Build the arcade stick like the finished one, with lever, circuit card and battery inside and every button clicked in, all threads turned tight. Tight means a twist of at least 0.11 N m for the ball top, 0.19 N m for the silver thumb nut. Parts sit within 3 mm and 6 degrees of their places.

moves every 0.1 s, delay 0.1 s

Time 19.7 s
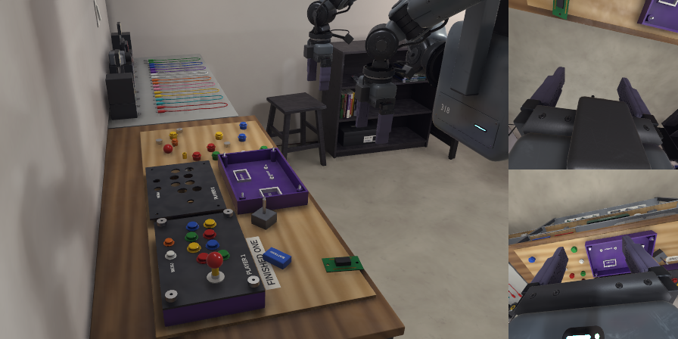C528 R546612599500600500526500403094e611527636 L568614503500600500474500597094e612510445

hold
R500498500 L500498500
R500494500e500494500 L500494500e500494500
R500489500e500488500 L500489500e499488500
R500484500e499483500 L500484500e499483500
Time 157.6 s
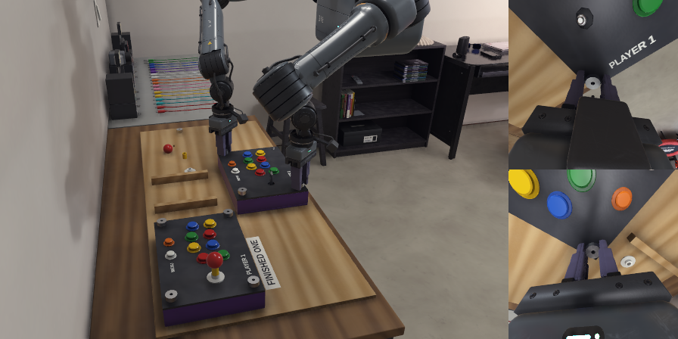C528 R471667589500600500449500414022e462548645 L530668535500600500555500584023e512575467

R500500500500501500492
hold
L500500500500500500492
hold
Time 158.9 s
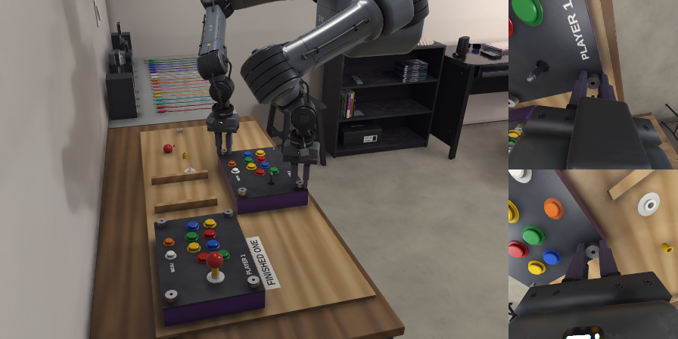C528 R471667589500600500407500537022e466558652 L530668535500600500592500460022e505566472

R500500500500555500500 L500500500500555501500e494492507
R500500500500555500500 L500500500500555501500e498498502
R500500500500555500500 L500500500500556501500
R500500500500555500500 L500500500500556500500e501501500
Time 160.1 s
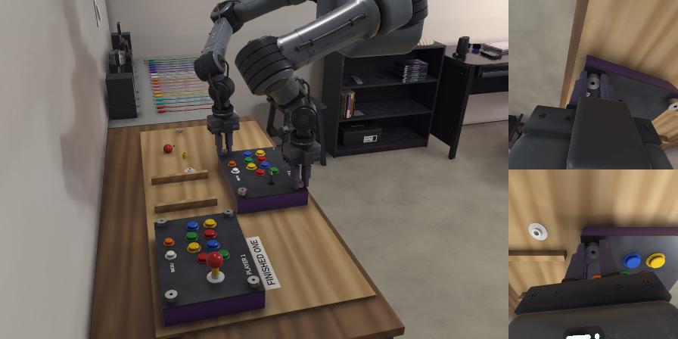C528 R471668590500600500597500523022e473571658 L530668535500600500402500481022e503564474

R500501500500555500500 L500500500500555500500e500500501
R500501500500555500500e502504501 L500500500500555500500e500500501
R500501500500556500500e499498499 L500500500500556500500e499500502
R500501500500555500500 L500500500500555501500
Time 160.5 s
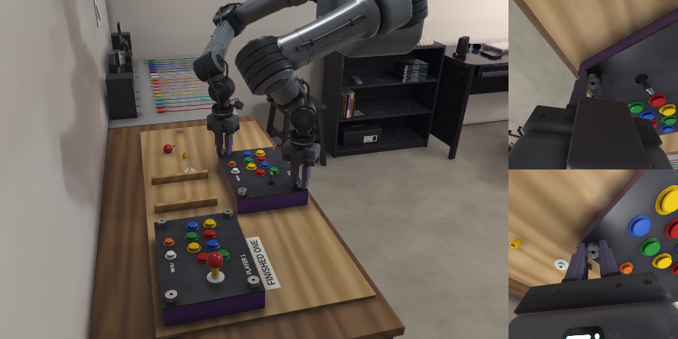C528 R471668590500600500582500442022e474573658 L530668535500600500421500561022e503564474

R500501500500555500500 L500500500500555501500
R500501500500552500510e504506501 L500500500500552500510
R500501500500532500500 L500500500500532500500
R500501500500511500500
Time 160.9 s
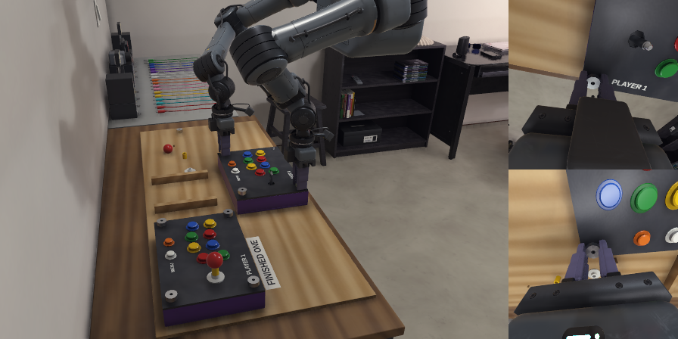C528 R471668590500600500526500403023e476575659 L530668535500600500478500598022e500559478

hold
L500500500
L500500500500500500500
R500499500500496500500 L500500500500496500500
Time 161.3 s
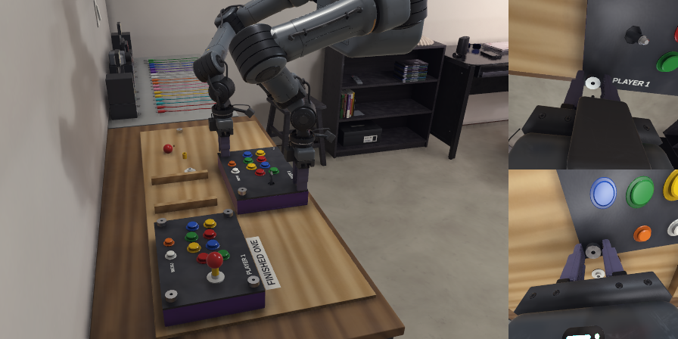C528 R471668590500600500524500403032e476576659 L530668535500600500479500598032e500559478

R500499500500476500500 L500500500500476500500
R500500500500455500500 L500500500500455500500
R500500500500446500500 L500500500500446500500
R500500500500444500500e493489497 L500500500500445500500
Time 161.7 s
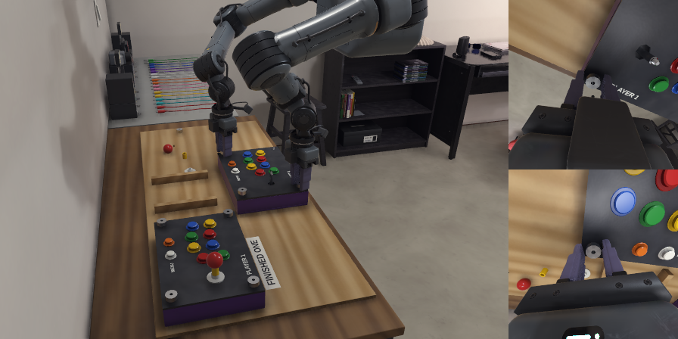C528 R471668590500600500573500431032e475574658 L530668535500600500430500571032e503563474

R500500500500444500500 L500501500500444500500
R500500500500444500500 L500501500500444500500
R501500500500444500500 L500500500500444500500
R500500499500444500500 L500500500500444500500
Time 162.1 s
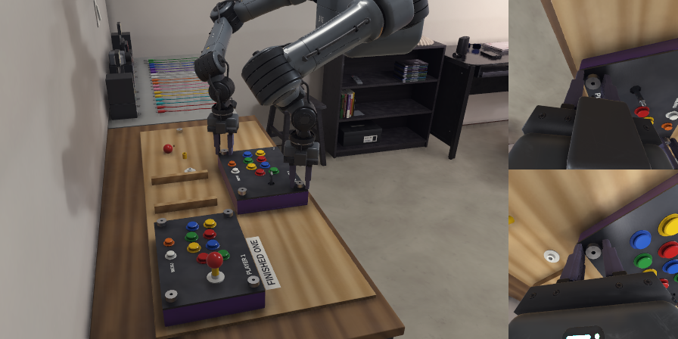C528 R471668590500600500599500510032e472569657 L530668535500600500400500494032e508570470

R500500500500444500500e493488495 L500500500500444500500
R500500500500444500500 L500500500500444500500
R500500500500444500500 L499500501500444500500
R500500500500444500500 L500500500500444500500e507509497
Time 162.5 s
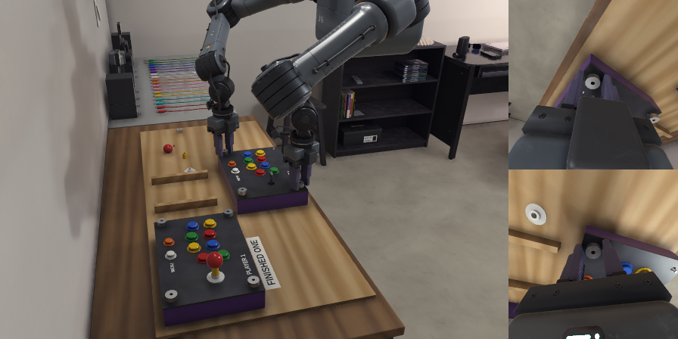C528 R471668589500600500557500582032e470565655 L530668535500600500440500420032e512576467

R500500500500444500500 L501500500500444500500e499499501
R500500500500444500500 L500500500500444500500
R500500500500444500500 L499500500500444500500e498498502
R500500500500444500500 L501500500500444500500e497498502
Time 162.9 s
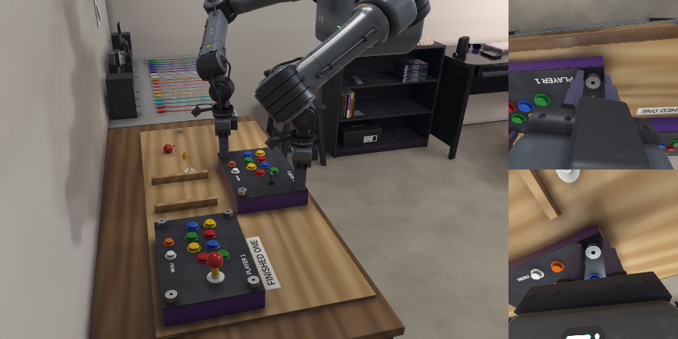C528 R472668589500600500475500597032e467561653 L530668535500600500521500402032e513576467

R499499500500444500500e494486493 L500499500500445500500e501502500
R500500500500444500500 L500500500500444500500e499499501
R500500500500445500500 L500500500500444500500
R500500500500445500500 L500500500500444500500e500500500
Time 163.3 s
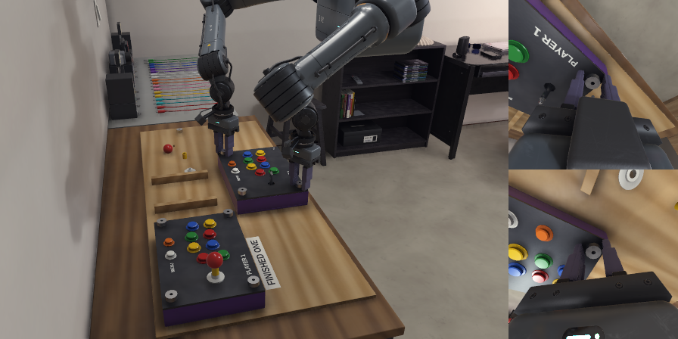C528 R471668590500600500411499545032e465555649 L530668535500600500587500451032e513576467

R501500500500444500500 L501501500500444500500e497498501
R500500500500448500483 L499500500500448500483
R500500500500468499500e499497499 L500500500500468500500
R500499500500489499500 L501500500500489500500
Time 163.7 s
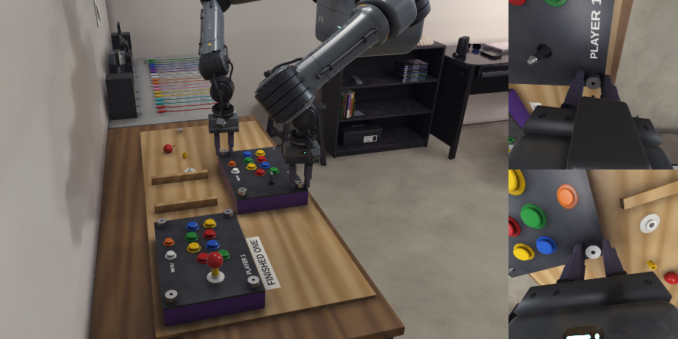C528 R471668589500600500403500476032e463551647 L530668535500600500598500520032e514577467

R500500500500498500500
hold
L500500500
R500500500
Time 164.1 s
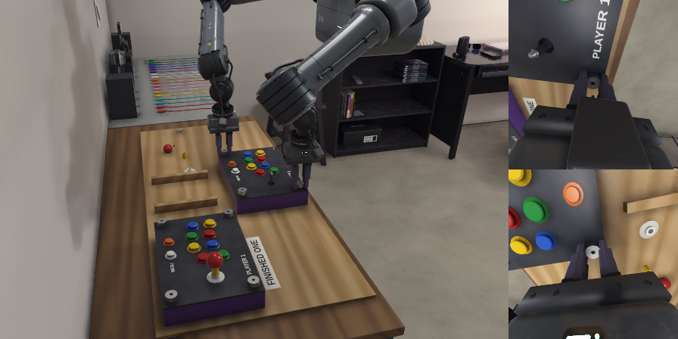C528 R471668589500600500403500475022e463552647 L530668535500600500598500521022e514577467

L500500500500500500492
R500500500500500500492
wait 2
R500500500500524500500 L500500500500524500500
R500500500500548500500 L500500500500548500500e490489504
R500500500500555500500 L500500500500555500500
R500500500500556500500 L500500500500556500500
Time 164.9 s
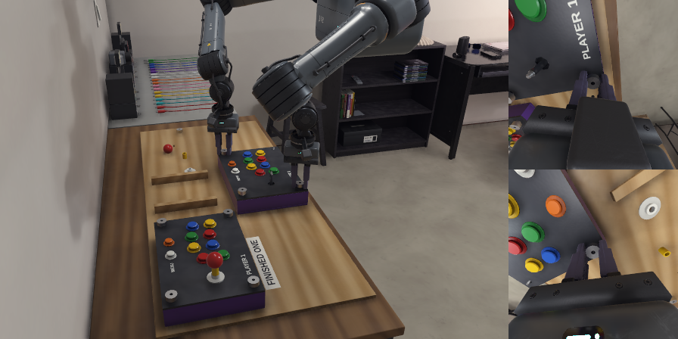C528 R471668589500600500405500531022e465556650 L530668535500600500594500465022e511574468

R500500500500556500500e505510506 L500500500500556500500e489487507
R500500500500556500500 L500500500499556500500
R500500500500556500500 L500500500499556500500
R500500500500556500500 L500500500500556500500
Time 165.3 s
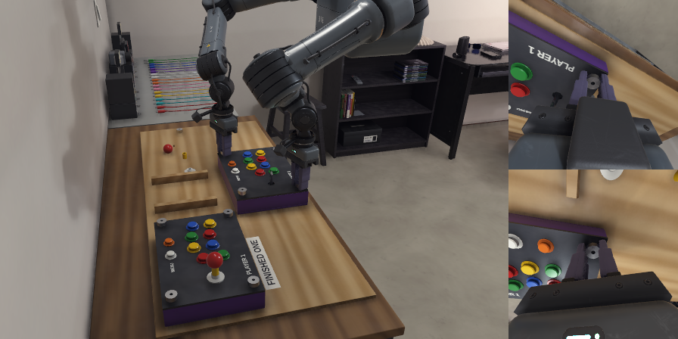C528 R471668589500600500462500592022e467561653 L530668535500600500535500406022e506568471

R500500500500556500500 L500500500500556500500e489484511
R500500500500556500500 L500500500499556500500e493491507
R500500500500556500500 L500500500499556500500e498499502
R500500500500556500500 L500500500500556500500
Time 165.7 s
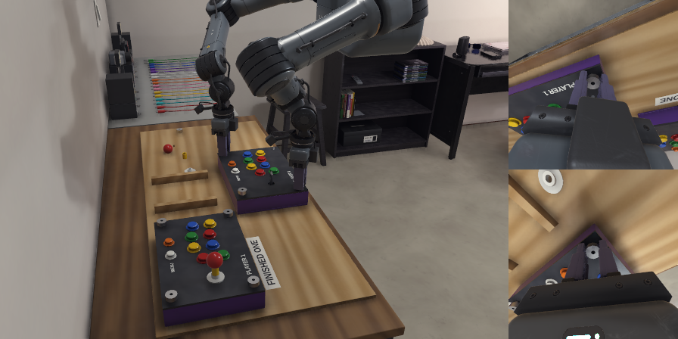C528 R471668590500600500545500589022e470566656 L530668535500600500452500412022e504565473

R500500500500556500500e504508502 L500500500500556500500e499499502
R500500500500556500500 L500500500500556500500e501501500
R500500500500556500500 L500500500500556500500e501501499
R500500500500556500500 L500500500500556501500e500500500
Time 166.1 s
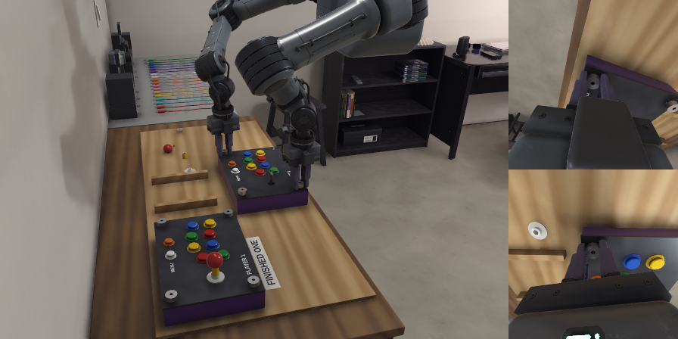C528 R471668590500600500597500525022e472569657 L530668535500600500402500479022e503564474

R500500500500556500500 L500500500500556501500e501501499
R500500500500556500500 L500500500500556500500e501501500
R500500500500556500500 L500500500500556500500e501501500
R500500500500556500500 L500500500500556501500
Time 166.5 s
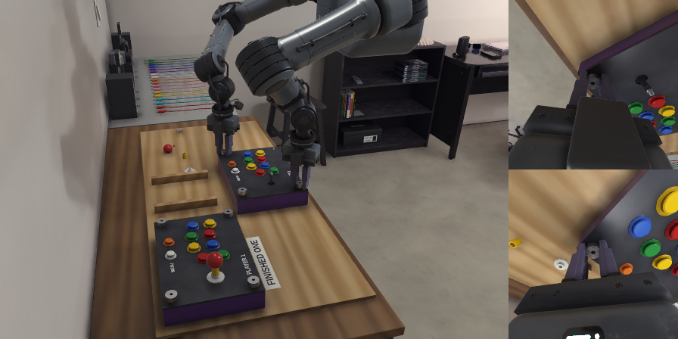C528 R471668590500600500582500443022e475573658 L530668535500600500420500560022e503564474

R500500500500556500500e500500500 L500500500500556501500
R500500500500552500510 L500500500500553500510
R500500500500532500500 L500500500500533500500
R500500500500511500500
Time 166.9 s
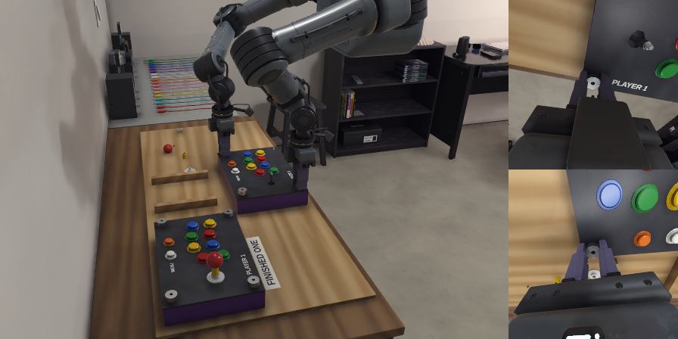C528 R471668590500600500526500403022e475575658 L530668535500600500478500598022e500560477

hold
hold
hold
R500500500500496500500 L500500500500496500500
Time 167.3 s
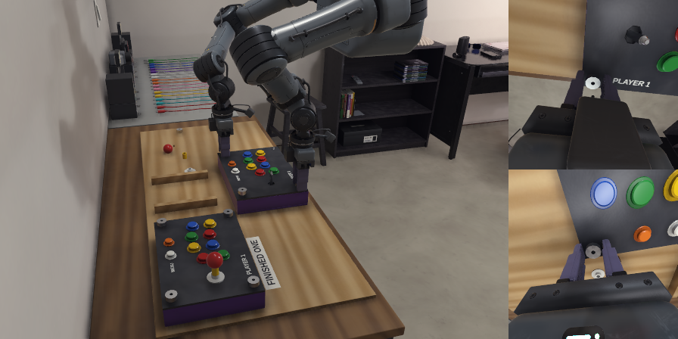C528 R471668590500600500525500403032e475575658 L530668535500600500479500598032e500560478

R500500500500476500500 L500500500500476500500
R500500500500455500500e494491497 L500500500500455500500
R501500500500446500500 L500500500500446500500
R500500500500444500500 L499500500500444500500
